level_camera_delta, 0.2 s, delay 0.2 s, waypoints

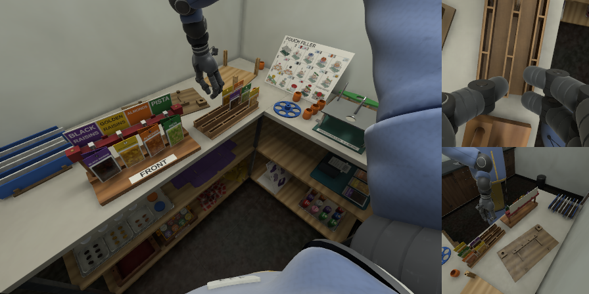R -44 423 722, 15 98 13, 77 -4 -64, 14, tips 0 -19 176, 15 17 178, -15 18 178. Base. Camera 635, 0 74 68, 100 0 0

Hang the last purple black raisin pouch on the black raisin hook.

R560520570502505501501t500500500i500500500m500500500 B500500500
